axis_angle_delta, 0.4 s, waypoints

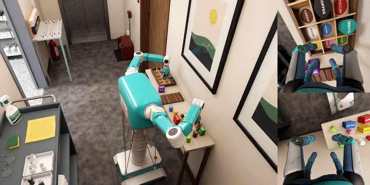R 263 -411 1130, 0 -1 -100, 91 41 0, 59, tips 0 -36 123, 36 0 123, 0 36 123, -36 0 123. L 453 399 961, 0 -1 -100, 90 44 0, 50, tips 0 32 123, 31 0 124, 0 -32 124, -32 0 123. Base. Camera -431 -1201 2276, 26 72 -65, 94 -34 -1

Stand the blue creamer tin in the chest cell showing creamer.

right position: 0.0 0.0 0.0; gripper: 6.0; thumb: 0.0 0.1 0.0; index: 0.0 0.0 0.0; middle: 0.0 0.0 0.0; ring: 0.0 0.0 0.0
left position: -4.7 -14.8 0.0; rotation: -0.24 0.19 0.95 1.0; gripper: 5.0; thumb: 0.0 0.0 0.0; index: 0.0 0.0 0.0; middle: 0.0 0.0 0.0; ring: 0.0 0.0 0.0
base: 0.0 0.0 0.0
